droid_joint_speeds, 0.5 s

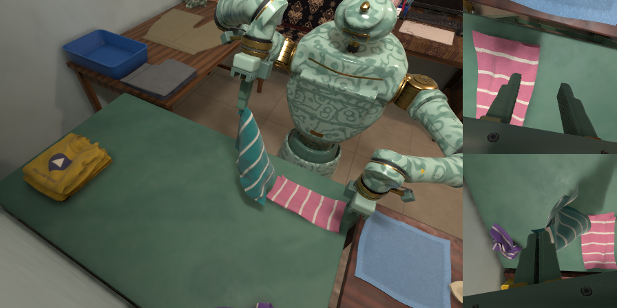R joints 148 28 -98 75 -114 122 94, 600 -178 1146, 31 -1 -95, -95 -1 -31, 2. L joints 109 34 -80 88 135 -125 8, 592 180 902, 1 0 -100, 100 0 1, 44. Torso joints 168. Base. Camera 1053 27 1541, -57 -29 -77, -49 87 3

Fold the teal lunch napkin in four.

[0.00, -0.01, 0.00, -0.01, 0.00, 0.00, 0.00, 0.95, 0.00, 0.01, 0.00, 0.00, 0.00, 0.00, -0.01, 0.60, 0.000, 0.000, -0.259, -0.003]
